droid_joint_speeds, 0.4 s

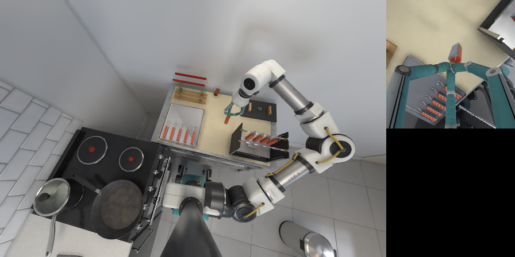R joints 130 47 -102 96 -64 96 48, 504 -154 240, 3 8 -100, -100 -3 -3, 0, tips 0 -6 200, 2 3 199, -4 3 199. Torso joints 273. Camera 123 1 912, 36 6 -93, 14 -99 0

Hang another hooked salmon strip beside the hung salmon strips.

[-0.01, 0.38, 0.10, -0.02, -0.09, 0.24, -0.82, 1.00, 0.000, 0.000, 0.000, 0.000, 0.000, 0.000, 0.000, 0.000, 0.000, 0.000]
